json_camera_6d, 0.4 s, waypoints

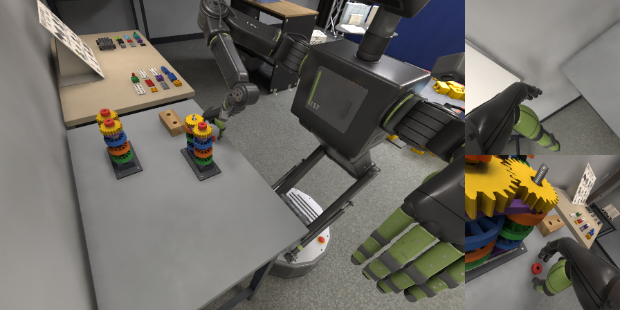R -74 -77 817, -7 69 72, -89 -37 27, 42, tips 15 18 124, 24 75 125, 6 75 126, -10 41 65, -22 39 59. L 203 104 278, -7 70 71, 84 -34 41, 96, tips 15 12 123, 21 -106 124, 4 -106 125, -13 -107 122, -28 -104 102. Base. Camera 565, 7 -70 -71
{"right": {"position": [-0.074, -0.077, 0.817], "rotation": [-0.455, 0.617, -0.642, -0.888, -0.371, 0.272], "gripper": 0.042, "thumb": [0.015, 0.018, 0.124], "index": [0.024, 0.075, 0.125], "middle": [0.006, 0.075, 0.126], "ring": [-0.010, 0.041, 0.065], "little": [-0.022, 0.039, 0.059]}, "left": {"position": [0.203, 0.104, 0.278], "rotation": [-0.531, -0.632, 0.564, 0.845, -0.340, 0.413], "gripper": 0.096, "thumb": [0.015, 0.012, 0.123], "index": [0.021, -0.106, 0.124], "middle": [0.004, -0.106, 0.125], "ring": [-0.013, -0.107, 0.122], "little": [-0.028, -0.104, 0.102]}, "base": [0.000, 0.000, 0.000]}

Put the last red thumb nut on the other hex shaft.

{"right": {"position": [-0.076, -0.067, 0.828], "rotation": [-0.455, 0.616, -0.643, -0.887, -0.372, 0.272], "gripper": 0.042, "thumb": [0.015, 0.018, 0.124], "index": [0.024, 0.075, 0.125], "middle": [0.005, 0.076, 0.125], "ring": [-0.010, 0.041, 0.065], "little": [-0.021, 0.039, 0.059]}, "left": {"position": [0.203, 0.104, 0.278], "rotation": [-0.531, -0.633, 0.564, 0.845, -0.340, 0.413], "gripper": 0.096, "thumb": [0.015, 0.012, 0.123], "index": [0.021, -0.106, 0.124], "middle": [0.004, -0.106, 0.125], "ring": [-0.013, -0.107, 0.122], "little": [-0.028, -0.104, 0.102]}, "base": [0.000, 0.000, 0.000]}
